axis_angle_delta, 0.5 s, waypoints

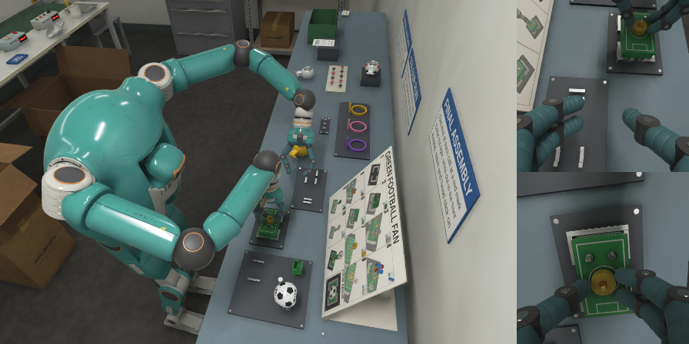R 457 -3 63, 0 0 -100, -100 6 0, 23, tips 0 -20 146, 12 20 146, -12 20 147. L 517 169 106, 0 -58 -82, -100 -1 0, 37, tips 0 28 145, 12 -26 147, -12 -27 147. Base. Camera 618 -634 936, -20 67 -72, 97 23 -6

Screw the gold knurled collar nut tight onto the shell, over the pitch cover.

right position: -0.1 0.1 0.0; rotation: 0.00 0.00 1.00 65.0; gripper: 2.3; thumb: 0.0 0.0 0.0; index: 0.0 0.0 0.0; middle: 0.0 0.0 0.0
left position: 0.0 0.0 0.0; thumb: 0.0 0.0 0.0; index: 0.0 0.0 0.0; middle: 0.0 0.0 0.0
base: 0.0 0.0 0.0
